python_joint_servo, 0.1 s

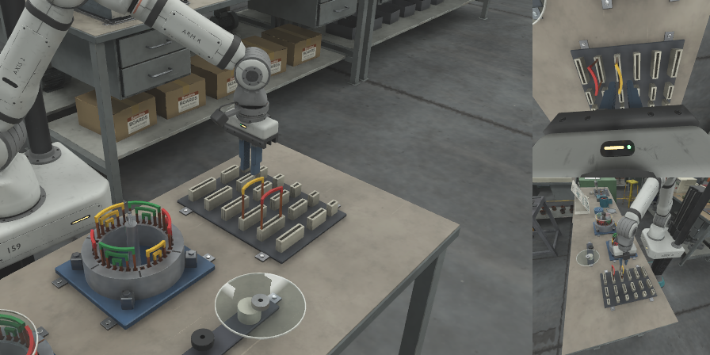R joints -46 27 96 0 58 131, 436 395 1006, 0 -1 -100, -100 -10 0, 19. Torso joints 485. Camera 1246 -345 1675, -60 59 -54, 68 73 3
arm.servo_j([-0.811, 0.466, 1.671, -0.004, 1.010, 2.284])
arm.gripper.move(0.019)
torso.move(0.485)

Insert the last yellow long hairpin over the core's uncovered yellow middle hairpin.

arm.servo_j([-0.813, 0.471, 1.669, -0.002, 1.003, 2.284])
